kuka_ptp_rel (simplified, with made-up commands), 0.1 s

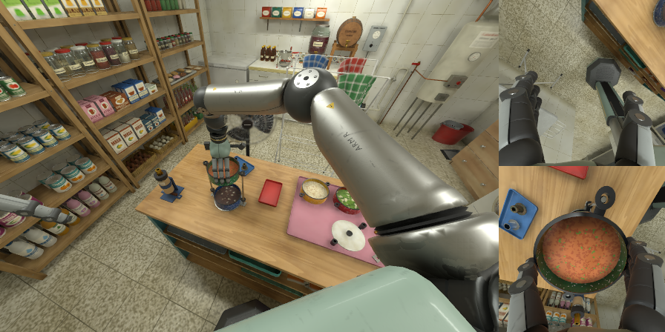R joints 106 3 -120 62 -71 27 -16, 641 -53 248, 0 0 -100, -97 25 0, 126, tips 0 -78 143, 23 71 147, 0 76 145, -23 72 147. L joints -2 134 17 124 -71 42 -131, 392 371 447, 0 0 -100, 0 -100 0, 126, tips 0 76 145, 23 -74 147, 0 -74 147, -23 -74 147. Torso joints 886. Base. Head -16 45. Camera 134 -20 755, 68 -20 -71, -28 -96 0

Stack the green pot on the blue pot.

R: PTP_REL {A1 -1.59, A2 -0.22, A3 -0.40, A4 -0.63, A5 1.04, A6 -0.93, A7 0.05}
R: GRIP(122.2)
L: PTP_REL {A1 -0.05, A2 0.03, A3 0.02, A4 -0.04, A5 0.01, A6 0.01, A7 0.00}
